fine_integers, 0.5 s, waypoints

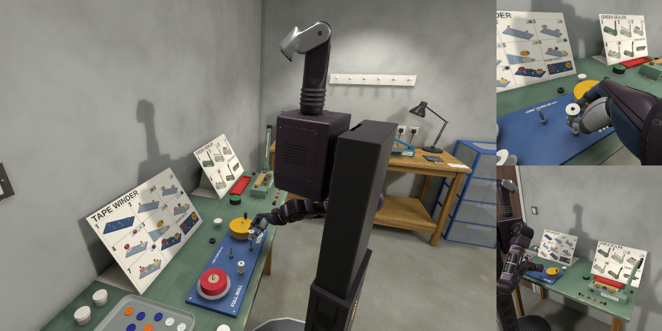R 226 11 97, 27 59 -76, 91 -42 0, 6, tips 16 25 104, 16 49 106, 6 38 53, -8 36 47, -18 35 43. Base. Camera -209 622 686, 56 -74 -38, -80 -60 1
22615,1131,9693,-22272,-14222,-8234,606,1590,2493,10436,1615,4944,10594,560,3775,5312,-829,3590,4708,-1822,3457,4259,0,0,0

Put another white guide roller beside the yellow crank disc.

22669,835,8512,-22634,-14628,-8088,0,1786,4110,9920,1642,3342,9961,562,3779,5306,-838,3604,4704,-1790,3460,4249,15,16,0
